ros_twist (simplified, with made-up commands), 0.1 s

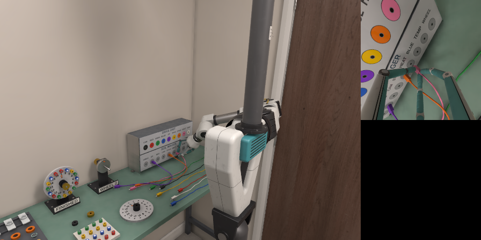R 613 -471 53, 67 -7 -74, -74 7 -67, 12, tips 0 -22 200, 6 1 200, -8 2 200. Base. Camera -272 614 716, 61 -74 -29, -77 -64 2

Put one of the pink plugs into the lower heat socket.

twist: {linear: {x: 0.006, y: -0.005, z: -0.002}, angular: {x: 0.00, y: 0.00, z: 0.09}}
gripper: {position: 0.024}
thumb: {thumb_x: 0.000, thumb_y: 0.000, thumb_z: 0.000}
index: {index_x: 0.000, index_y: 0.000, index_z: 0.000}
middle: {middle_x: 0.000, middle_y: 0.000, middle_z: 0.000}
cmd_vel: {linear: {x: 0.000, y: 0.000}, angular: {z: 0.00}}
